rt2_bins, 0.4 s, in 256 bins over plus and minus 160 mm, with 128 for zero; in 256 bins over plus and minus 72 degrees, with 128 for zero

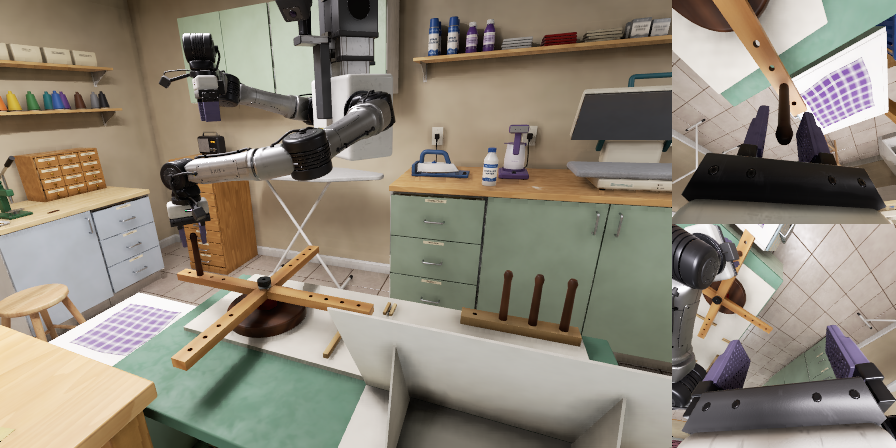R 508 99 497, 0 0 -100, 0 -100 0, 94. L 615 238 195, 0 0 -100, 100 -2 0, 36. Base. Camera 657 1183 520, -41 -85 -33, -89 45 -4

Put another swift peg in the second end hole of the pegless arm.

0 128 128 128 128 128 128 0 112 141 193 128 128 128 156 128 128 128
